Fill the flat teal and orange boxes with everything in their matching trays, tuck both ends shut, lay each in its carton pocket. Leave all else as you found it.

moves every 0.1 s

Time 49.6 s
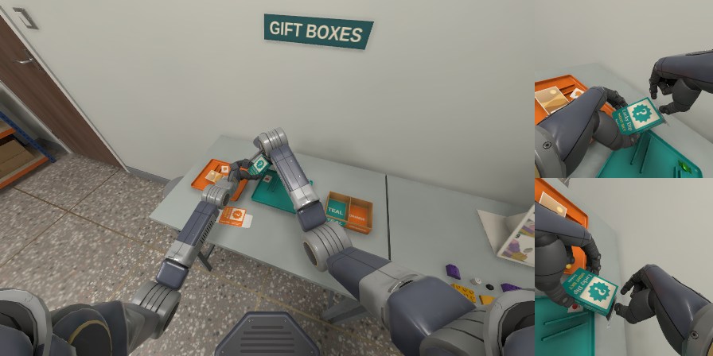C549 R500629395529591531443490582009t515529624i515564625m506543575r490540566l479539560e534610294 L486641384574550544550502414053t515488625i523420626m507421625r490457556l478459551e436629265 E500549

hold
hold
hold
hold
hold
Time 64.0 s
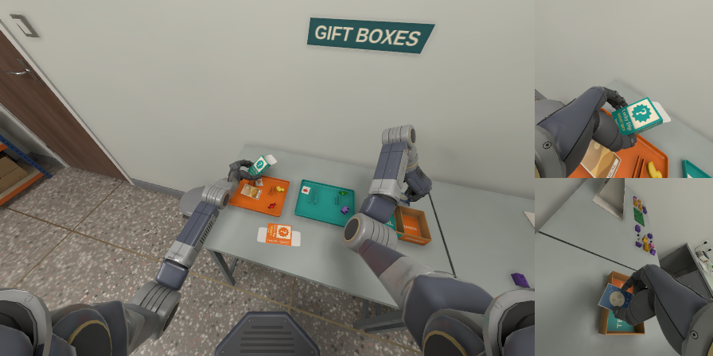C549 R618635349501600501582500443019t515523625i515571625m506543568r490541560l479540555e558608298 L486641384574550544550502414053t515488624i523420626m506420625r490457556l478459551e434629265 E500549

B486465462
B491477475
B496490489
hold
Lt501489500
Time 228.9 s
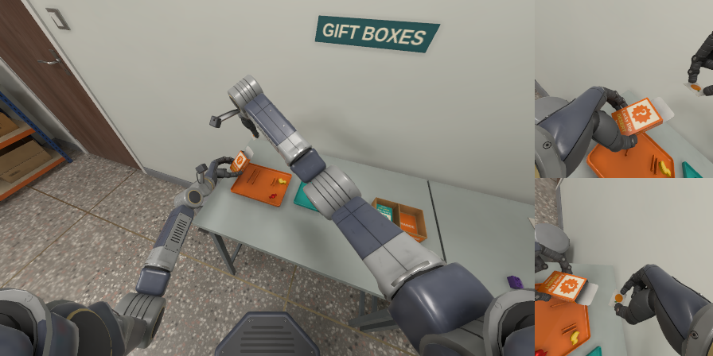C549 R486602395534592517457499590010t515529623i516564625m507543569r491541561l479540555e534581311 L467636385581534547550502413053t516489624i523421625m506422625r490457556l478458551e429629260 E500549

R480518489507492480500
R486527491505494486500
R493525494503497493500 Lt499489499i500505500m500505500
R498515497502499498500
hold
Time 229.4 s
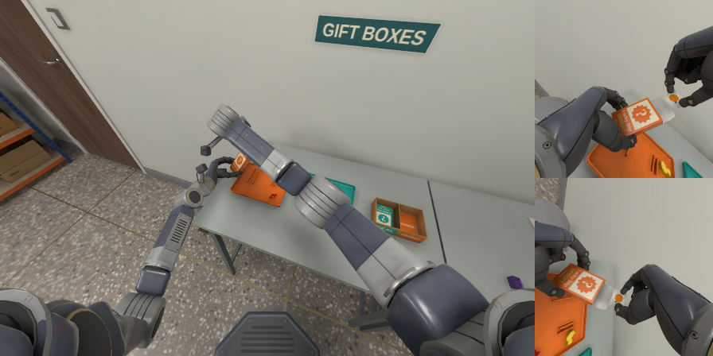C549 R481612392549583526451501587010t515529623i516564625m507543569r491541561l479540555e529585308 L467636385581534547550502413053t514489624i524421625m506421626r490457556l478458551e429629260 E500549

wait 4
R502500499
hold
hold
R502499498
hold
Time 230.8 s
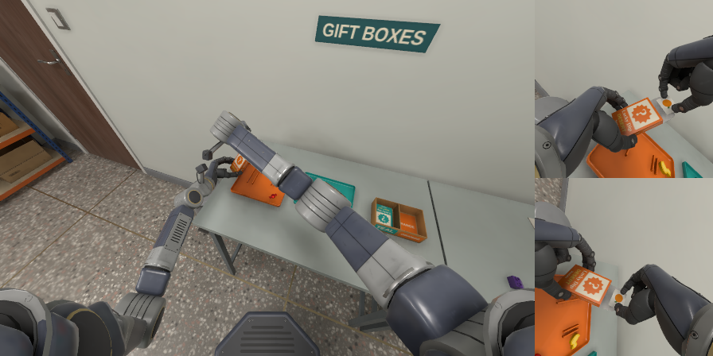C549 R481617392547584526450501587010t515529623i516564625m507543569r491541561l479540555e530588307 L467636385581534547550502413053t516489624i524421626m507421626r490457556l478458551e429629260 E500549

R497512497
R496510496
R496507496
hold
hold
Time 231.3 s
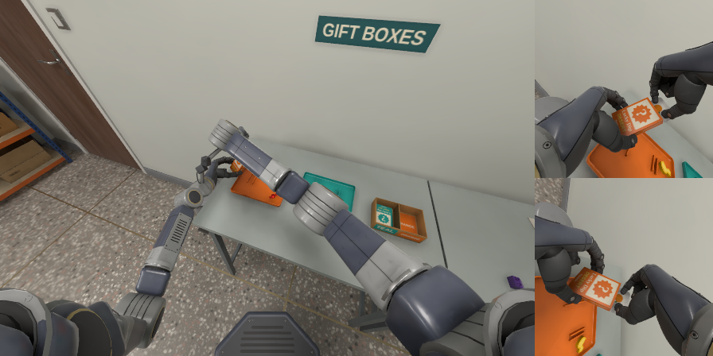C549 R479621391547584527450501587010t515529623i516564625m507543569r491541561l479540555e529589306 L467636385581534547550502413053t516489624i524421626m507421626r490457556l478458551e429629260 E500549

hold
Ri500500501l500500501
Rt500496501i500505501m500500502r499500502l500500502
Rt500491501i499509501m500499503r499500503l500499504
Rt500489501i499510500m500499504r500501503
Rm500500502r500500502l501499503
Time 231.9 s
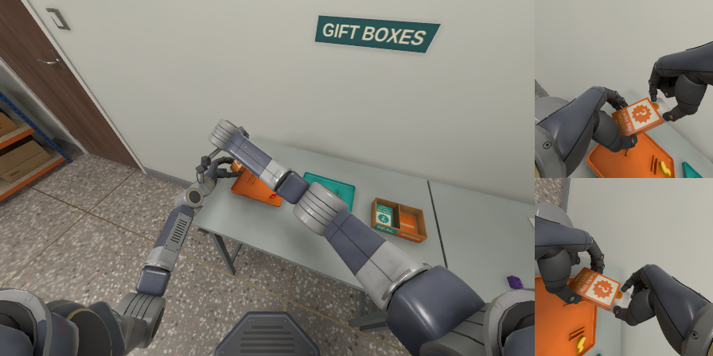C549 R479621391547584527450501587020t515522624i515572626m507542572r490541564l478539558e529589306 L467636385581534547550502413053t516489624i524421626m507421626r490457556l478458551e429629260 E500549

Rm500501502r500500502 Lt500489500
Rm500501502r500499501
Ri500501500r500499501
hold
hold
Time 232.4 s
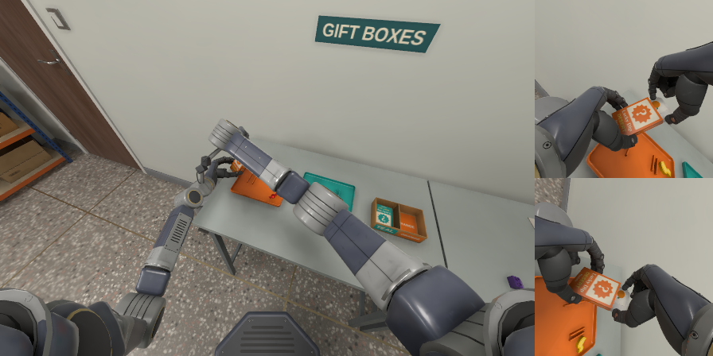C549 R479621391547584527450501587026t515518624i515575625m507543574r490540566l479539560e529589306 L467636385581534547550502413053t516489625i524421626m507421626r490457556l478458551e429629260 E500549

hold
hold
R502498499
R502496499
R504492500
R506486502
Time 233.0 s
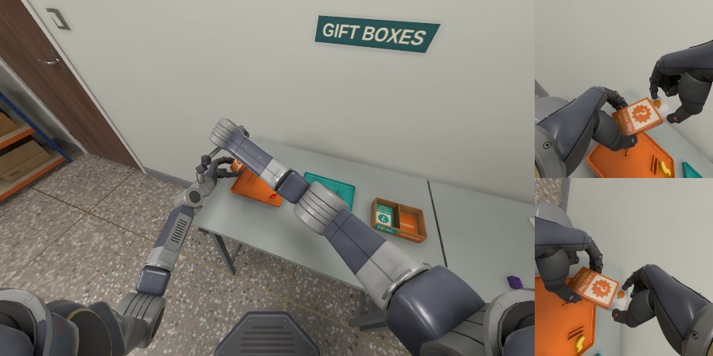C549 R480620391547584527450501587026t515518624i515575625m507543574r490540566l479539560e529589306 L467636385581534547550502413053t515489625i524421626m507421626r490457556l478458551e429629260 E500549

R507481503
R508478503
R507482501
R504490500
Lt499489499
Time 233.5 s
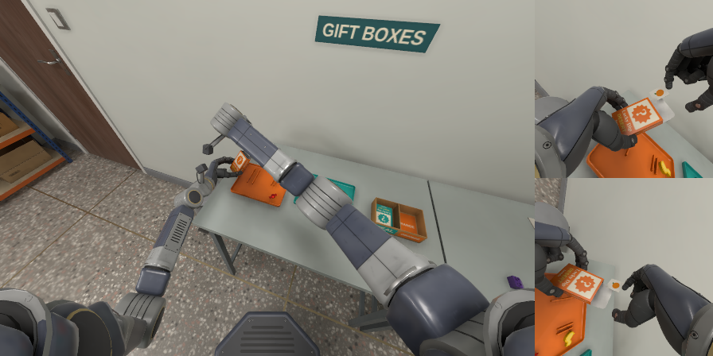C549 R482611393547584527450500587026t515518624i515575625m507543574r490540566l479539560e530586308 L467636385581534547550502413053t515489625i524421626m507421626r490457556l478458551e429629260 E500549

hold
hold
hold
R504498493497498500500
R507497488494495499500
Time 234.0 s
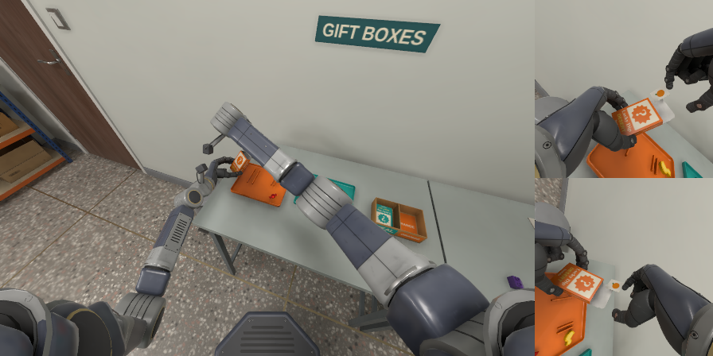C549 R483611392547585526449502586026t515518624i515575625m507543574r490540566l479539560e531586308 L467636385581534547550502413053t514489625i524421626m507421626r490457556l478458551e429629260 E500549

R509496487492494499500
R508497488492494499500
R503501489494496499500 Lt502490499
R499505491496497499500
R495507493
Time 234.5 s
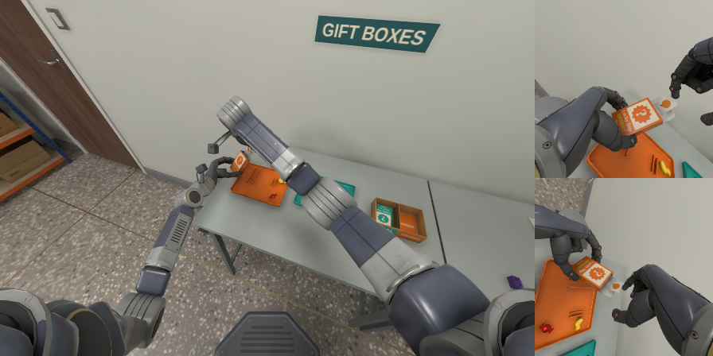C549 R485611386546586520441513580026t515518624i515575625m507543574r490540566l479539560e533588308 L467636385581534547550502413053t515489624i524421626m507421626r490457556l478458551e429629260 E500549

R495508494e499501500
R497505496
hold
R501499499
hold
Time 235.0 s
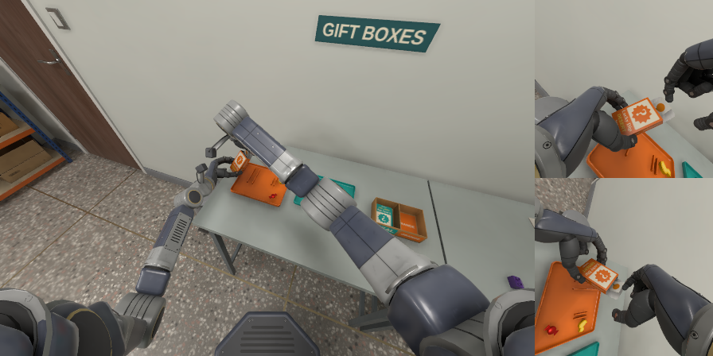C549 R483614385546586520441513580026t515518624i515575625m507543574r490540566l479539560e533588308 L467636385581534547550502413053t515489624i524421626m507421626r490457556l478458551e429629260 E500549

hold
hold
R497504496
R493508494
R492509494
R493507495
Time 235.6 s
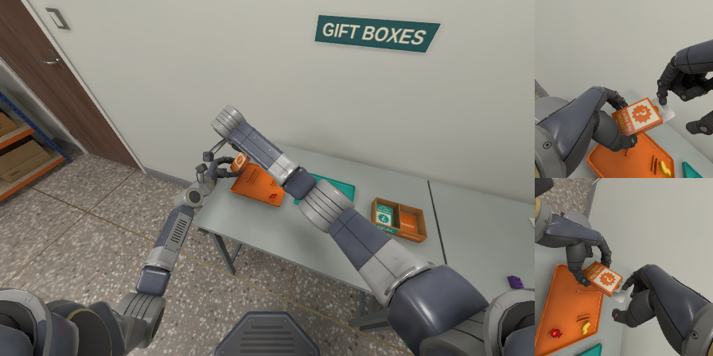C549 R480616383546586520441513580026t515518624i515575625m507543574r490540566l479539560e532589307 L467636385581534547550502413053t515489624i524421626m507421626r490457556l478458551e429629260 E500549

R495507495
R496507496
R496507496
R495506495
R494499494i501501500
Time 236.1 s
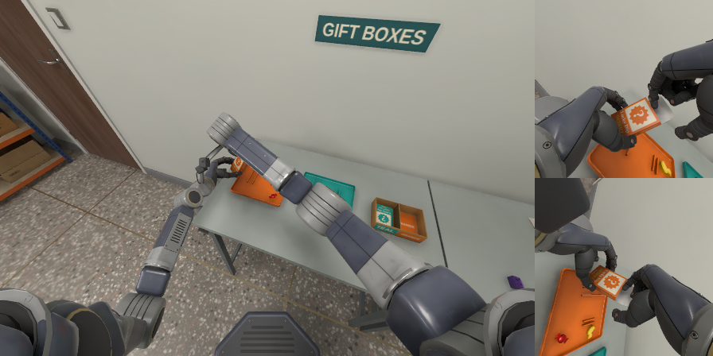C549 R477620382546586520441513580026t515518624i514575625m507543574r490540566l479539560e530590306 L467636385581534547550502413053t514489624i523421626m506421626r490457556l478458551e429629260 E500549

R494487495
R496474496i501501500
R499468497
R501478498
R501492499i500499500
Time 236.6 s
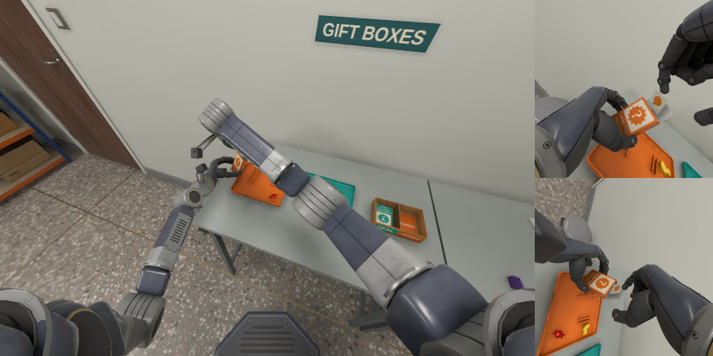C549 R475610380546586520441513580027t515518624i515576625m507543574r490540566l479539560e528585308 L467636385581534547550502413053t515489624i524421626m506421626r490457556l478458551e429629260 E500549

hold
hold
hold
hold
hold
